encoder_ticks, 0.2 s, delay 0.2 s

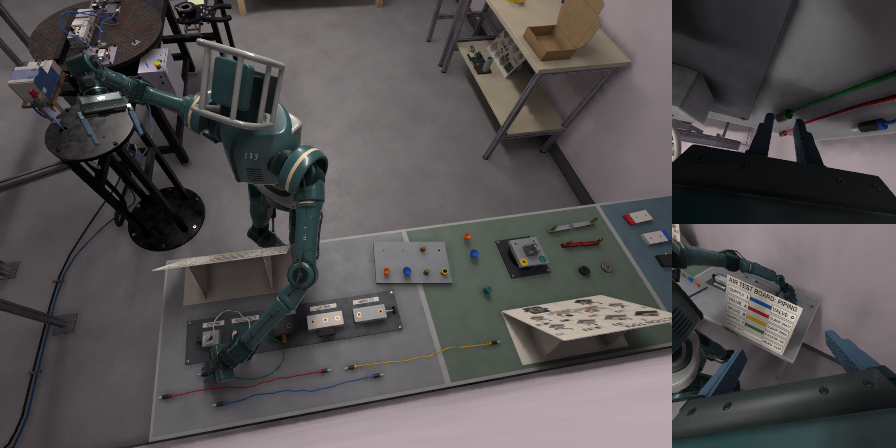R joints 62 79 -8 116 -49 87 -36, 331 -262 1361, 35 74 -58, 93 -19 32, 110. L joints 63 35 -82 45 110 -30 137, 692 276 884, 60 -38 -70, 54 84 1, 28. Torso joints 481. Base. Camera 527 656 2099, -40 -27 -88, -59 81 3
2750,2947,1961,3366,1494,3040,1642,110,2767,2443,1118,2564,3303,1710,3601,28,481,0,0,2048

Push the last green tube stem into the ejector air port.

2751,2947,1961,3366,1494,3040,1642,110,2755,2435,1128,2550,3309,1712,3583,28,481,0,0,2048
